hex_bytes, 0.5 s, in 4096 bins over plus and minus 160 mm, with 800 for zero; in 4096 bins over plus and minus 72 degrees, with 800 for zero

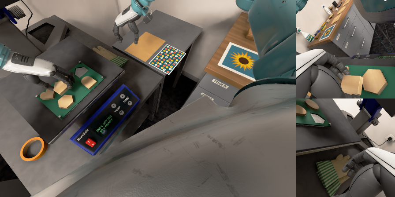R -91 361 469, 0 100 0, -98 0 19, 56, tips 15 11 124, 21 82 126, 4 82 125. L -306 350 219, 3 100 0, -98 3 -21, 45, tips 15 -16 125, 21 -74 125, 3 -76 125. Base. Head -30 64. Camera 1384, 0 90 44, 100 0 0

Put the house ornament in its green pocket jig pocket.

8008008008008008006AF8008008008008008008008008003BF61C8F87FE805842B0C800800800800800800800800800800800800800800
